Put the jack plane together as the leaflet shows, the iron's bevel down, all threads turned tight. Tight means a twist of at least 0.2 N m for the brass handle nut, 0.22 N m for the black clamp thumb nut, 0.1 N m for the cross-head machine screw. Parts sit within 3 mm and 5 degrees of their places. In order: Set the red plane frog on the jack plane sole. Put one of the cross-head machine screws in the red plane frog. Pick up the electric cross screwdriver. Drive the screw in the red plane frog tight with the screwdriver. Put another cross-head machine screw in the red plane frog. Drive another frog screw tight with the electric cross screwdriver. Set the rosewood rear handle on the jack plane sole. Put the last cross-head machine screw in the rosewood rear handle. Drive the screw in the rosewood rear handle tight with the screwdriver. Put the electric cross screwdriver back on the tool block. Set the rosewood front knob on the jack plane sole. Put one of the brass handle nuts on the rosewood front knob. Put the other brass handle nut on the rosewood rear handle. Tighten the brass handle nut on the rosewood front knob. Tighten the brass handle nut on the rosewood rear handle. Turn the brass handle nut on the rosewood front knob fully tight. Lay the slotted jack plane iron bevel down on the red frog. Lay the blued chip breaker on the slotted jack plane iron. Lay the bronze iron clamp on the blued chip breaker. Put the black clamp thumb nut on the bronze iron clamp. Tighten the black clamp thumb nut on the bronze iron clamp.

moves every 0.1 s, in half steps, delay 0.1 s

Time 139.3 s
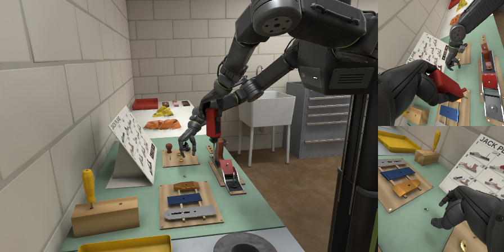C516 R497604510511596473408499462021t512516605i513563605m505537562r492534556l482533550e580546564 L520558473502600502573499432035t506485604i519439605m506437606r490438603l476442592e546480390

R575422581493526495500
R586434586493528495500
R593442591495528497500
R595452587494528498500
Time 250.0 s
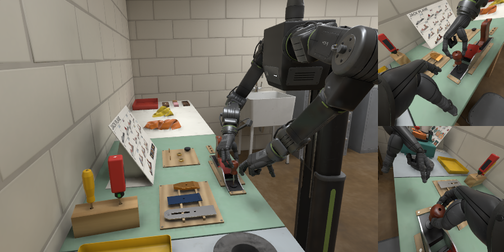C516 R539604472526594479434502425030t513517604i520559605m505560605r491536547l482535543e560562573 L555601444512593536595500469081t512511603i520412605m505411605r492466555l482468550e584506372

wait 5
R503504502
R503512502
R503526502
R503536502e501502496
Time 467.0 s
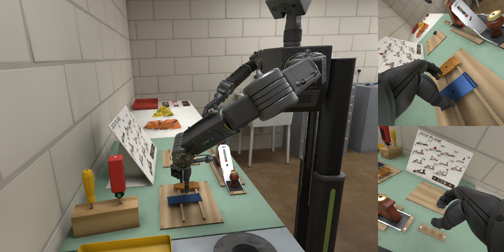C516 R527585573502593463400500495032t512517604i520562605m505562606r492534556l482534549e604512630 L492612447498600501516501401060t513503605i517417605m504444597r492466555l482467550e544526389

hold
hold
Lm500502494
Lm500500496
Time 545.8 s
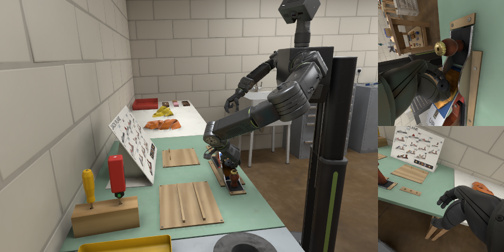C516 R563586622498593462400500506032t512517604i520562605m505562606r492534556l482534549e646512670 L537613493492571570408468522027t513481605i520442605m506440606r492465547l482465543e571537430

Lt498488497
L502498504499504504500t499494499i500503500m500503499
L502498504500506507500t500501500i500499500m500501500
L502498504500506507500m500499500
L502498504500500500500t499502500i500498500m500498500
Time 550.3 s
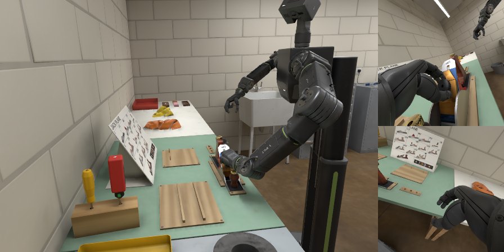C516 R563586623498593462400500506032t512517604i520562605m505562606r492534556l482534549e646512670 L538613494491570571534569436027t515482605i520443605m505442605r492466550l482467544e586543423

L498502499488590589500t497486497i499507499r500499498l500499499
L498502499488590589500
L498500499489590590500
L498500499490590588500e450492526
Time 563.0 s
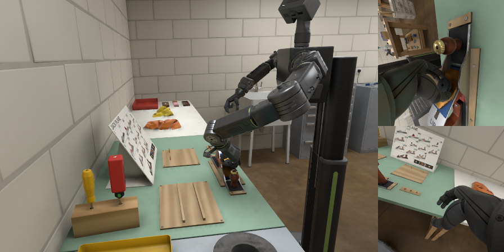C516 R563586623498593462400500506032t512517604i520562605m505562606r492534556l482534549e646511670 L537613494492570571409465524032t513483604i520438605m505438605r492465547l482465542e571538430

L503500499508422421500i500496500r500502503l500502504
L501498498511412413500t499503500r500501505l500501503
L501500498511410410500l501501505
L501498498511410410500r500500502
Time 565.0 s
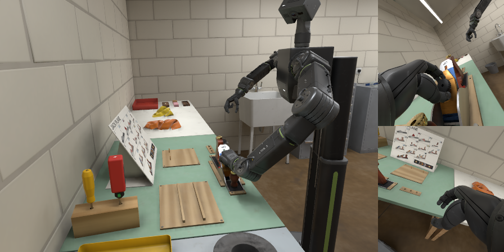C516 R563586623498593462400500506032t512517604i520562605m505562606r492534556l482534549e646512670 L538613494491570571526570434029t513482604i520441605m505440605r492466555l482467550e584543424

L501500498489592590500t500487497r500500497
L501500498489592590500t499487497i499507498m500506498l501500498
L501500498488592591500r500500498
L501498498488592591500r500500498l500500498
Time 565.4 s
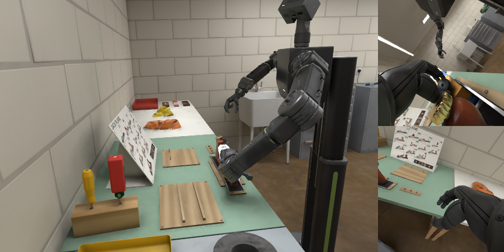C516 R563586623498593462400500506032t512517604i520562605m505562606r492534556l482534549e646511670 L538613494492570571458562434027t514481604i520441605m505441605r492466552l483467547e577545429

L500498500488592591500r500500498l500500498
L500498500488594591500
L500498500488594591500t499487497i500506499r500500498l500500498
L500498500488592591500
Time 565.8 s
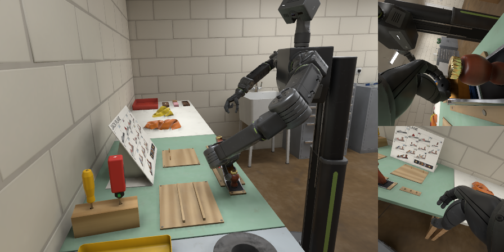C516 R563586623498593462400500506032t512517604i520562605m505562606r492534556l482534549e646511670 L538613494492570571409524465027t513481604i520441605m505441605r492467550l482467545e572542431

L500498500490592592500
L500498500490586585500
L500498500492562560500t498487497m500506499r500499499l500499499
hold
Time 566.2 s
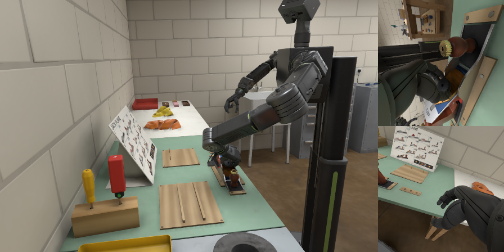C516 R563586623498593462400500506032t512517604i520562605m505562606r492534556l482534549e646511670 L538613494492570571404475513027t514481604i520442605m505441605r492467549l482467544e571538430

L500498500
hold
Lt497488497r499499499l500499500
hold
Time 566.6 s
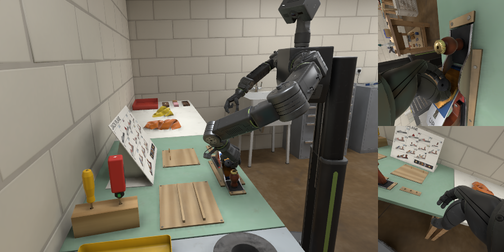C516 R563586623498593462400500506032t512517604i520562605m505562606r492534556l482534549e646511670 L538613494492571570408468523027t514480604i520441605m505441605r491465547l482466543e571538430

L502498501501502503500t499495499i500503499m500503499r500499500
L502498501500506507500t500501500i500499500m500499500r501501501l500501500
hold
Lt499502500i500499500m500498500
L501500498502486487500t500502500i500498500m500498500
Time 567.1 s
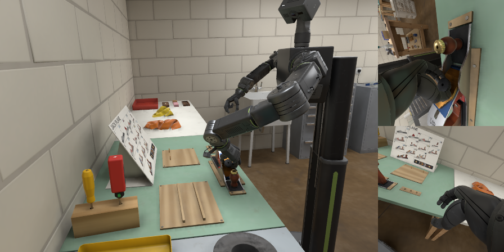C516 R563586623498593462400500506032t512517604i520562605m505562606r492534556l482534549e646511670 L537613494492571570410465525030t514482604i521439605m504439605r492466548l482466543e571537430

L501500498505458457500t500503500i500497500m500497500
L501500498508432432500t499504500i499495500m500495500r499500503l501501502e492516512
L503500499509416416500l501501504
L501500498510412412500m501498500r500501503
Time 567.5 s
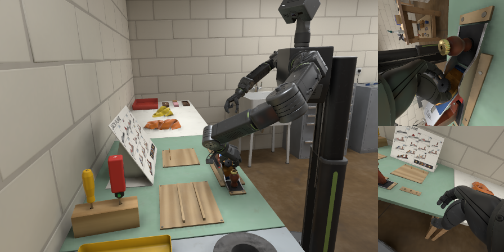C516 R563586623498593462400500506032t512517604i520562605m505562606r492534556l482534549e646511670 L537613494492571570400493496039t513486604i520435605m504434606r492466550l482467545e570540431

L503500499511410410500r500499503
L503498499511410410500t500501500r500500503l500500501
L503498499511410410500r500499503l500500501
L502500497511410410500r500500502l500500501
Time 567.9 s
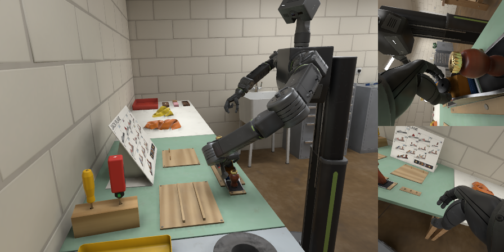C516 R563586623498593462400500506032t512517604i520562605m505562606r492534556l482534549e646511670 L538613494493571570423540451040t513487604i520434605m505434606r492466554l482468548e573544431

L502500497512408411500r500500502l500500501
L502500497511408410500l500500502
L504498498511408410500
L503498499511410410500
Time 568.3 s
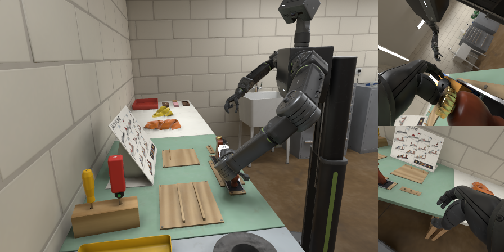C516 R563586623498593462400500506032t512517604i520562605m505562606r492534556l482534549e646511670 L538613494493571570482568429040t513487604i520434605m505434606r492466556l482468549e580545427

L503498499510410412500t500499500m500501500
L503500499508424425500t500495500i500505500m500506500
L506500499506446449500
L506500499503470471500i500505500m500506500
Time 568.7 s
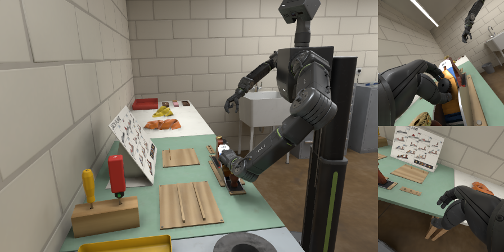C516 R563586623498593462400500506032t512517604i520562605m505562606r492534556l482534549e646511670 L538613494492571570542566438033t513484604i520437605m505438606r492466556l482468550e587542423

Lt500496500i500505500m500504500
L502498501498512513500i500505500m500501499
L502498501495544545500t500501500i500501500m500502499
L502500501493570570500t500496499i500502499m500504498r500500499e456518525
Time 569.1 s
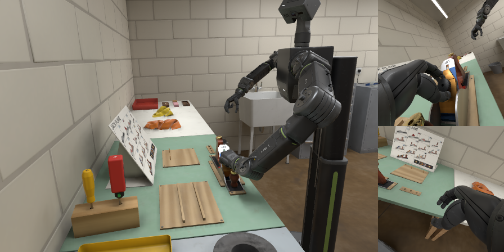C516 R563586623498593462400500506032t512517604i520562605m505562606r492534556l482534549e646512670 L538613494492571570539567437030t514483605i520441606m505440605r492466556l482468550e587542423

L501500498491584584500t500490498i500504499m500506499r500500497l501499498
L503500499490590588500t500486497i499506499m500506499
L503500499489592590500
L503500499488592591500t497487497i499506499m500507498r500500498l500500498
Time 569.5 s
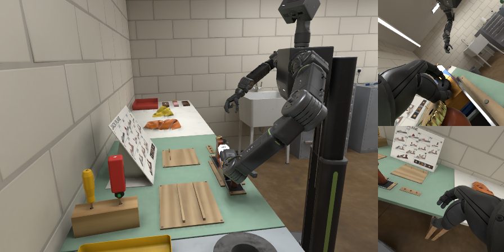C516 R563586623498593462400500506032t512517604i520562605m505562606r492534556l482534549e646512670 L538613494492570571475567430027t516481604i519441605m505442605r492466553l483467548e579545427

L500500500488592591500t496487497r500500498
L500500500488592591500t495488497r500500498l500500498
L500500500488594591500t494488497r500500498l500500498
L500498500488594591500
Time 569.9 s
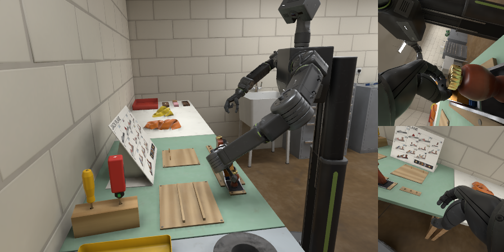C516 R563586623498593462400500506032t512517604i520562605m505562606r492534556l482534549e646511670 L538613494492570571418536455026t518481604i519442605m505442605r492466551l482467546e573544431

L498498499488594591500t492488497r500500498l500499498
L499498502490592592500
L498496503490592592500t490488497i500504499r500499498
L499496502491576576500
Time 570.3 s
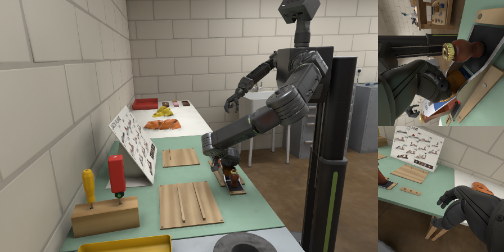C516 R563586623498593462400500506032t512517604i520562605m505562606r492534556l482534549e646511670 L538614493492570571401488501026t517480604i519442605m505442605r492466549l482466544e571540431

L499494502495550550500
hold
Lt489489497m500508497r499499499l500499499
L502496504
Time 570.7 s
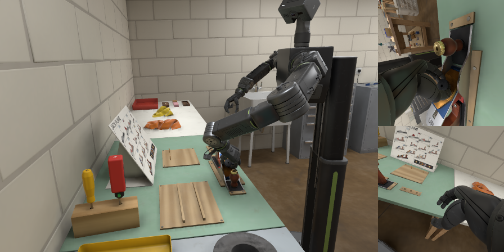C516 R563586623498593462400500506032t512517604i520562605m505562606r492534556l482534549e646511670 L537613493492570571408468522026t516480604i520441605m505441606r492465548l482465544e571538430

hold
Lt494493498i500504499m500506498
Lt499498500i500501500m500502500
Lt501501500i500499500m500499500
Lt501501500i500499500m500499500
Lt500502500i500498500m500498500
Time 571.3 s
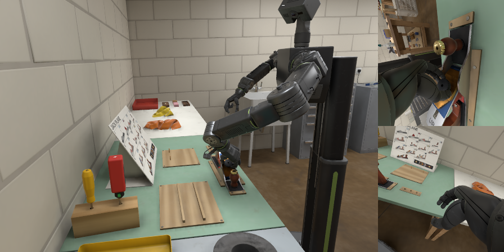C516 R563586623498593462400500506032t512517604i520562605m505562606r492534556l482534549e646511670 L537613493492570571408467523029t516481604i521440606m505439606r491465547l482465543e571538430

Lt499502500i500498500m500498500
Lt499506500i499494500m500494500r500500501l500501502
Lt498505500m500495499r500501504l500501503
Lt498504500m500497499r500501503l501502504
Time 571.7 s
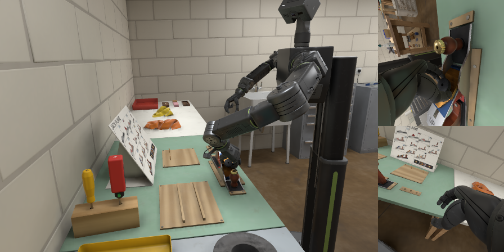C516 R563586623498593462400500506032t512517604i520562605m505562606r492534556l482534549e646511670 L537613494492570571408467523037t515485604i520436606m505435606r491465548l482465544e571538430

Lt498502500i500499500r500501505l500501502
Ll501502503
Lr500500504
Lt499500500r500500502l501501502
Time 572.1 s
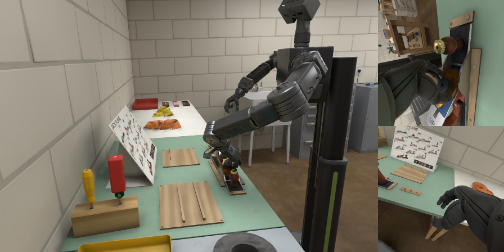C516 R563586623498593462400500506032t512517604i520562605m505562606r492534556l482534549e646511670 L537613494492570571408467523042t513488604i520433606m505434605r491466553l482467548e571538430

L503500499499498497500r500500502l500500501
L503500499501494496500
L503500499500490490500l500499501
L503498499501484484500e496498502
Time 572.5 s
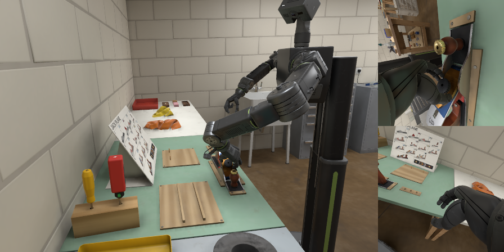C516 R563586623498593462400500506032t512517604i520562605m505562606r492534556l482534549e646511670 L537613494492570571407469521042t513488604i520434606m505434605r491466555l482468549e571538430

L502498501503478478500
L502498501504472473500
L503500499504468469500
L501498498504466466500
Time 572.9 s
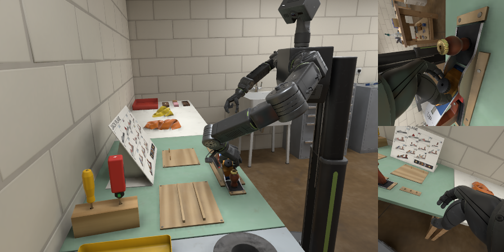C516 R563586623498593462400500506032t512517604i520562605m505562606r492534556l482534549e646512670 L537613494492570571402482507042t513488604i520434606m505434605r491466556l482467550e570539431

L501500498504466466500
L501498498504466466500
L503500499504466466500
L503500499505466465500
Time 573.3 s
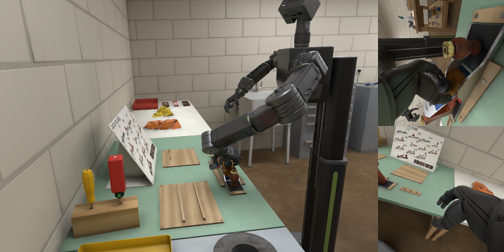C516 R563586623498593462400500506032t512517604i520562605m505562606r492534556l482534549e646512670 L537613494492571570401501488042t513488604i520434606m505434605r491466556l482467550e570540431

L503500499505466465500
L503500499504466466500
L503500499503468471500
L503498499504472473500
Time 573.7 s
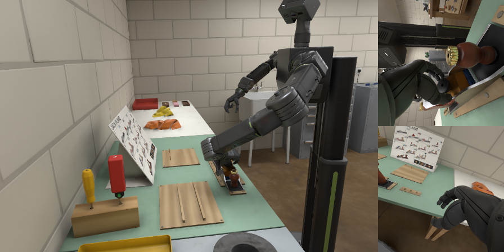C516 R563586623498593462400500506032t512517604i520562605m505562606r492534556l482534549e646512670 L538613494492571570407520470042t513488604i520434606m505434605r491466556l482467550e571542432

L501498498503478478500
L501498498502482482500
L502498501502488487500
L502500501501492491500
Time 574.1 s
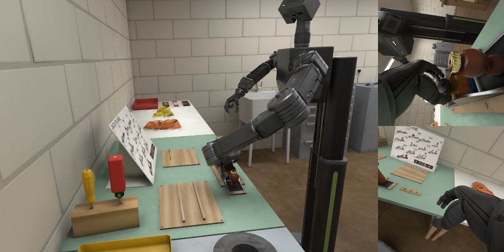C516 R563586623498593462400500506032t512517604i520562605m505562606r492534556l482534549e646512670 L538613494492570571413530460042t513488604i520434606m505434605r491466556l482467550e572543431

hold
hold
L503500499500498500500
hold
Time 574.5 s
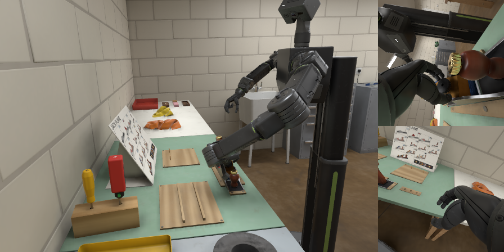C516 R563586623498593462400500506032t512517604i520562605m505562606r492534556l482534549e646512670 L538613494493570571415532459042t513488604i520434606m505434605r491466556l482467550e572544431

hold
L501498498
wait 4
L503498499
L503498499499500502500
Lt500497500i500503500m500503500
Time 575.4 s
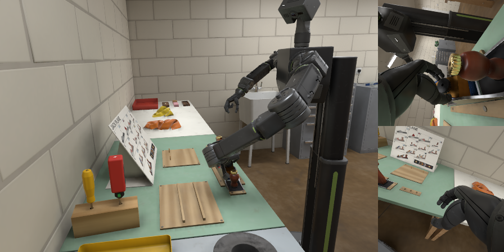C516 R563586623498593462400500506032t512517604i520562605m505562606r492534556l482534549e646512670 L538613494492570571415532458042t513488604i520434606m505434605r491466556l482467550e573543431

Lt500495500i500505500m500505500
Lt500495500i500505500
Lt500496500i500506500m500505500
Lt500496500i500506500m500505500
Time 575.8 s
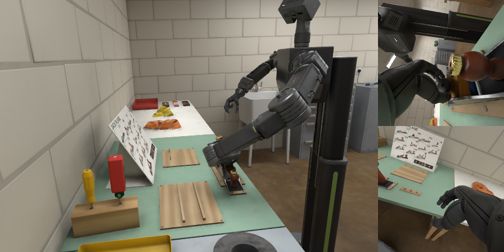C516 R563586623498593462400500506032t512517604i520562605m505562606r492534556l482534549e646512670 L538613494492571570415531458033t513483604i520438606m505438605r491466556l482467550e573543431

Lt500496500i500506500m500505500
Lt500499500i500502500m500501500
Lt501488497i499507498m500505498r500500499l500500499
Lt502476493i498512496m500510496r500500497l500500498
Lt503469488i498516494m500514494l501500498
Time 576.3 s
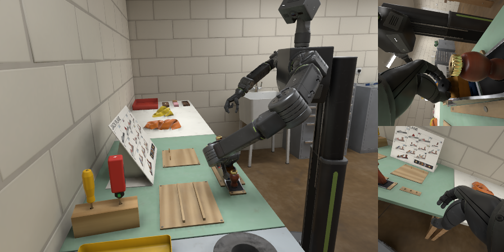C516 R563586623498593462400500506032t512517604i520562605m505562606r492534556l482534549e646512670 L538613494492571570415531458027t513481604i520441606m505441605r491466555l482467549e573543431

Lt503471489i498516495l501499498
Lt503470489i498518495m499515495r500500498l501499498
L501498498499502502500r500500498
L501498498499508509500r500500498l500500498
L501498498499516516500
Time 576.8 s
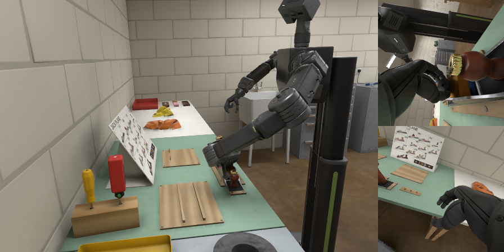C516 R563586623498593462400500506032t512517604i520562605m505562606r492534556l482534549e646512670 L538613494492571570414530459026t512480604i520442606m505442605r492466551l482466546e572543431

L501498498497522522500t504470488m500514494r500500498l500500498
L501498498497526525500
L501498498496526527500
L501500498496528527500t501470488r500499498l500499499
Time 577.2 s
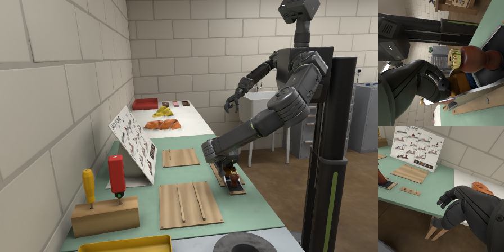C516 R563586623498593462400500506032t512517604i520562605m505562606r492534556l482534549e646512670 L537613494492571570406519470025t516480604i520441606m504443605r492466549l482466544e572542431

L502500497496528527500
L502500497496528527500t497471489i498518494l500499499
L502500497496526527500
L502500497498526528500
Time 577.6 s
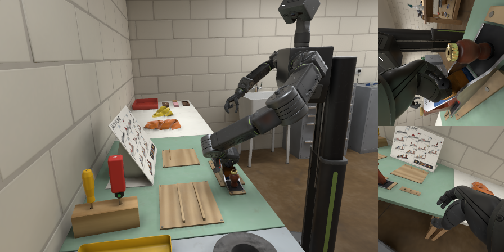C516 R563586623498593462400500506032t512517604i520562605m505562606r492534556l482534549e646512670 L538613494492571570401505484024t518479604i520441606m504444605r492465548l482465543e571541431

L502500497498528528500t494471489r500499499
L502500497498528528500
L501500496495528528500
L501500496496526527500t492471488
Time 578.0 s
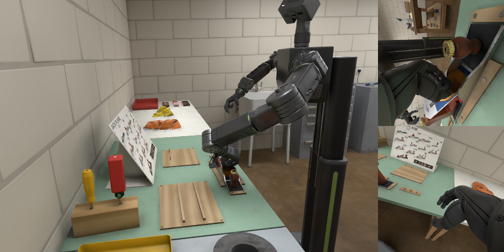C516 R563586623498593462400500506032t512517604i520562605m505562606r492534556l482534549e646512670 L538613494492571570401490499024t518479604i520442606m503444605r492464547l482465543e571540431

L501500496498520520500
hold
Lt491471488
hold
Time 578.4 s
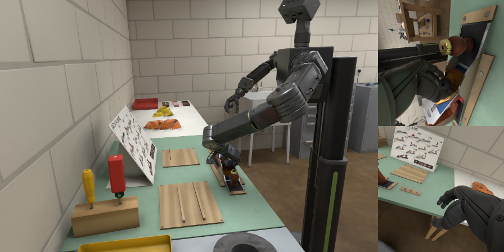C516 R563586623498593462400500506032t512517604i520562605m505562606r492534556l482534549e646512670 L538613494492571570402482507024t518479604i520441606m503444605r492464547l482465543e571539431

L501500496499502502500t490471488m502512495
hold
hold
Lt495485496i499509498m501507498
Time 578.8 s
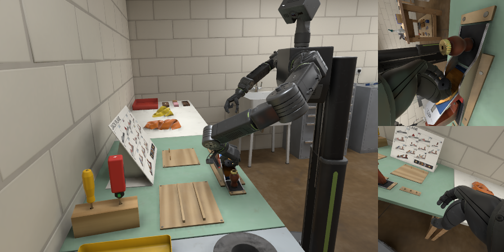C516 R563586623498593462400500506032t512517604i520562605m505562606r492534556l482534549e646512670 L538613494492571570402482507025t516480604i521441606m504443605r492464547l482465543e571539431

Lt501500500i499500500m499501500
Lt501501500i500499500m499500500
Lt501501500i500498500m500499500
Lt500501500i500498500m500498500
Lt500502500i500497500m500498500
